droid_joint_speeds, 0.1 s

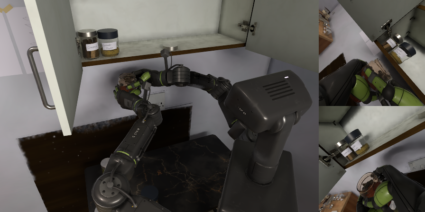R joints 113 58 -74 117 53 -77 138, 543 -217 633, 75 58 -33, 60 -80 -1, 67, tips 15 8 125, 21 89 126, 4 91 125, -12 89 122, -27 87 110. L joints 99 -2 -79 85 14 -60 167, 553 -237 606, 39 -92 0, -92 -39 -1, 51, tips 17 -12 123, 20 -80 124, 3 -77 125, -12 -80 122, -29 -97 106. Torso joints 463. Camera 102 461 1000, 35 -78 -51, -91 -41 0

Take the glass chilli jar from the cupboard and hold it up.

[0.00, 0.00, 0.00, 0.00, 0.00, 0.00, 0.00, 0.35, 0.000, -0.102, 0.000, -0.001, 0.061, 0.000, -0.001, 0.041, 0.000, 0.001, 0.020, 0.000, 0.000, 0.000, 0.000, 0.00, 0.00, 0.00, 0.00, 0.00, 0.00, 0.00, 0.62, 0.000, 0.000, 0.000, 0.000, 0.000, 0.000, 0.000, 0.000, 0.000, 0.000, 0.000, 0.000, 0.000, 0.000, 0.000, 0.000]
